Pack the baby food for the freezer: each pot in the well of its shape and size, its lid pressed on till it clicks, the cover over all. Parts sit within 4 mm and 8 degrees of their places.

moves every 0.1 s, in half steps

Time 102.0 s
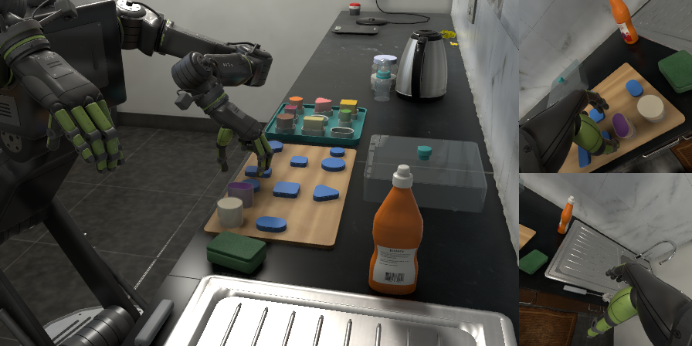C525 R437575436501600500586500449096t515488623i521606624m504606625r487607622l472604602e356570433 L489626528500600501403500524060t515491624i523415625m506415625r490460566l479461559e493591602

L490510483
hold
hold
L500498502
hold
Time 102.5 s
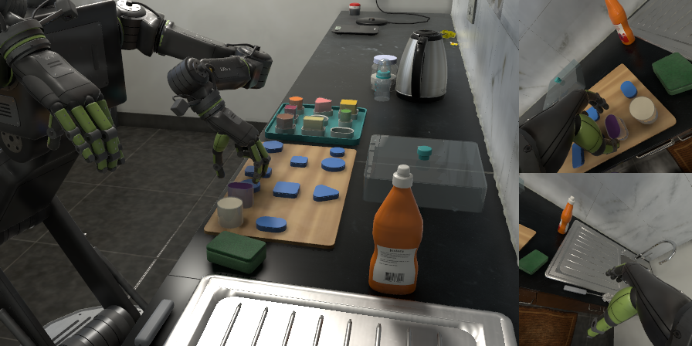C525 R438575436501600500586500449096t515488623i521606624m504606625r487607622l472604602e356571433 L487627524500600501403500524060t515491624i523415625m506415625r490460566l479461559e492592600

L498504502
L498512502500500498500
L498522502
L498530502
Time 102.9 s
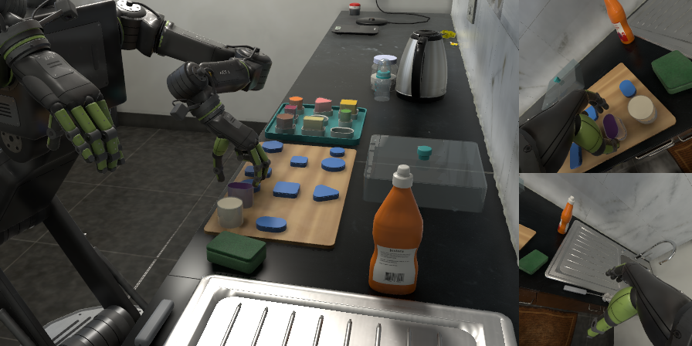C525 R437575436501600501586500449096t515488623i521606624m504606625r487607622l472604602e356571433 L487630524501600501403500524060t515491624i523415625m506415625r490460566l479461559e492593600

L498528502
L498520502
L500512502
hold
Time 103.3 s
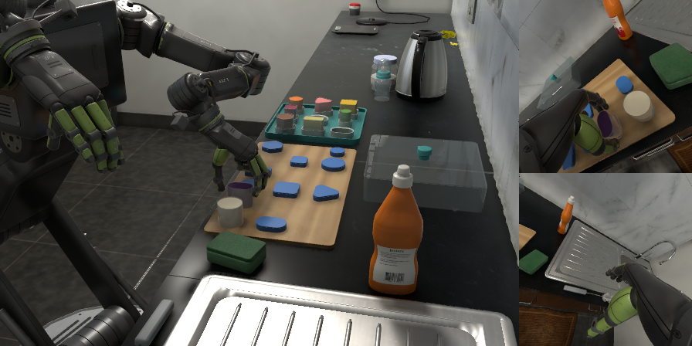C525 R437575436501600501586500449096t515488623i521606624m504606625r487607622l472604602e356571433 L487635524501600501403501524060t515491624i523415625m506415625r490460566l479461559e491596600

hold
Lt500494500i500506500m500506500
Lt500498500i500501500m500501500
Lt500491500i500504500m500504500r500500499l500500499
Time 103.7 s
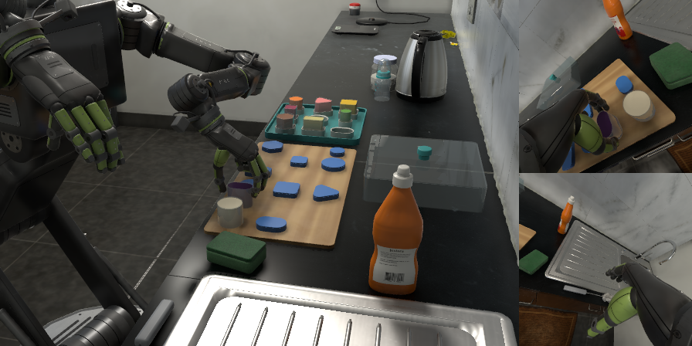C525 R437575436501600501586500449096t515488623i521606624m504606625r487607622l472604602e356571433 L487636524501600501403501524054t515488624i523419626m506418625r490460566l479461559e491596600

Lt501483498i500507499m500508498r500500497l501500497
L499498504t501478496i499511499m500511498
Lm500511497r500500497l501499497
L498494502t500480496i499509499m500515497r500500497
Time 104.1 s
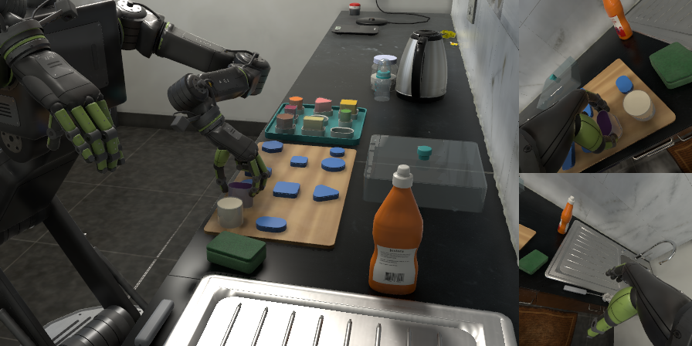C525 R437575436501600501586500449096t515488623i521606624m504606625r487607622l472604602e356571433 L487636524501600501403501524047t516482624i523423625m506419625r490460563l479461557e491596601

L500470502r500500497l500500498
L501444504500502500500r500500497l500500498e511468494
L511426519l500500498e521434509
L523426537r500499497l500499498e525414535
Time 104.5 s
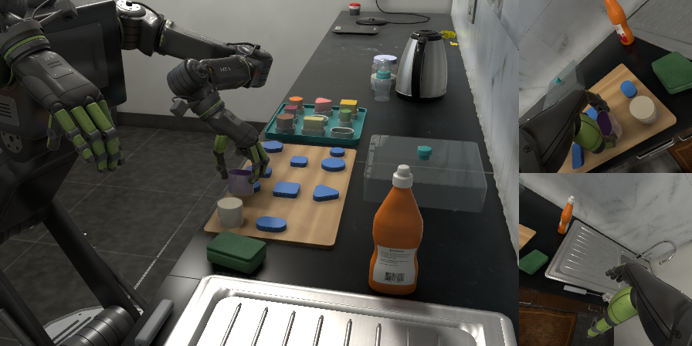C525 R437575436501600501586500449096t515488623i521606624m504606625r487607622l472604602e356571433 L488626525501600501403501525046t516483624i523424625m506419625r490460559l479460554e494588601

L541450565e516432574
L556480585
L562496596r499499499l500499499
L564498596
